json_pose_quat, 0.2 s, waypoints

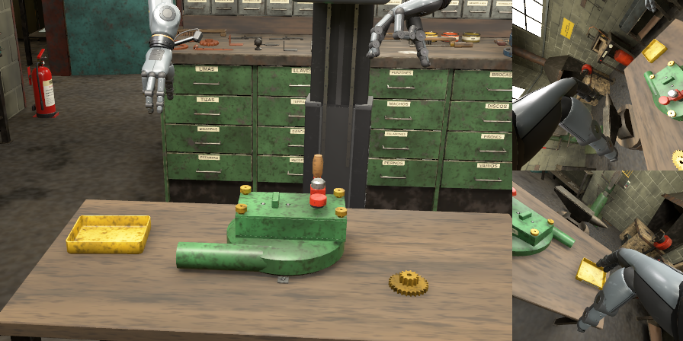R 395 -419 292, 0 0 -100, 100 0 0, 96, tips 17 -13 122, 29 106 123, 6 107 125, -13 40 67. L 591 166 479, 46 -1 -89, -42 88 -23, 96, tips 17 13 122, 29 -106 123, 6 -107 125, -13 -40 67. Base. Camera 1935 142 763, -91 -18 -38, -20 98 0
{"right": {"position": [0.395, -0.419, 0.292], "rotation": [0.000, -0.707, -0.707, 0.000], "gripper": 0.096, "thumb": [0.017, -0.013, 0.122], "index": [0.029, 0.106, 0.123], "middle": [0.006, 0.107, 0.125], "ring": [-0.013, 0.040, 0.067]}, "left": {"position": [0.591, 0.166, 0.479], "rotation": [0.228, -0.237, 0.942, -0.063], "gripper": 0.096, "thumb": [0.017, 0.013, 0.122], "index": [0.029, -0.106, 0.123], "middle": [0.006, -0.107, 0.125], "ring": [-0.013, -0.040, 0.067]}, "base": [0.000, 0.000, 0.000]}

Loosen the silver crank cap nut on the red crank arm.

{"right": {"position": [0.394, -0.419, 0.292], "index": [0.029, 0.106, 0.124]}, "left": {"position": [0.564, 0.172, 0.462], "rotation": [0.130, -0.271, 0.953, -0.039]}}
